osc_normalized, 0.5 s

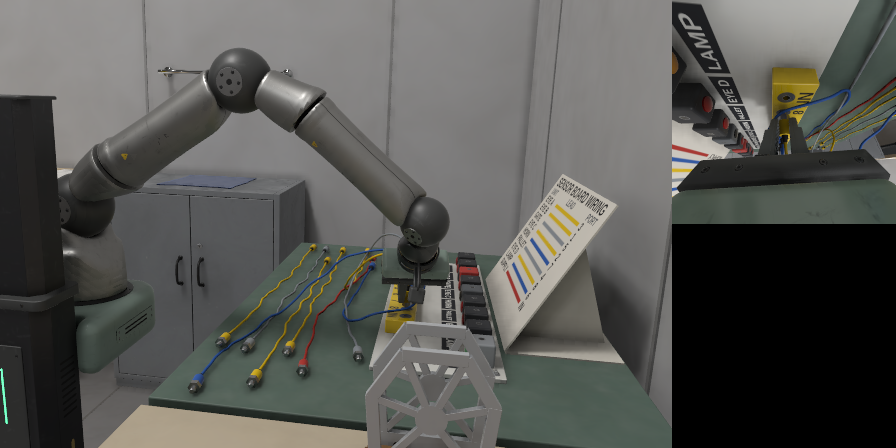R 149 -584 63, 64 11 -76, -16 99 0, 14. Base. Camera -896 -620 413, 97 16 -21, 17 -98 3

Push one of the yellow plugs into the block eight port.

[-0.005, 0.007, -0.040, 0.013, 0.011, -0.006, 1.00, 0.000, 0.000, 0.000]
